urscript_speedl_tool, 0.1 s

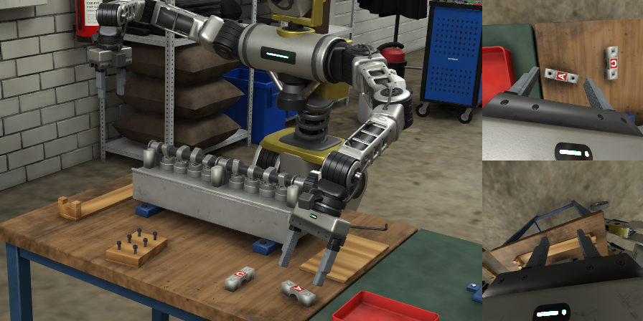R -334 512 2100, 0 100 0, 66 0 75, 54. L 142 676 1383, -32 91 -25, -63 0 78, 88. Base. Camera 738, 1 31 95, 100 -4 0

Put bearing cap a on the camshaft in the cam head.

speedl(in_tool([0.000, 0.000, 0.000, 0.00, 0.00, 0.00]), a=5) # right
rq_move(129) # right
speedl(in_tool([-0.025, 0.000, 0.055, 0.00, 0.00, 0.00]), a=5) # left
rq_move(52) # left
set_base([0.000, 0.000, 0.00])
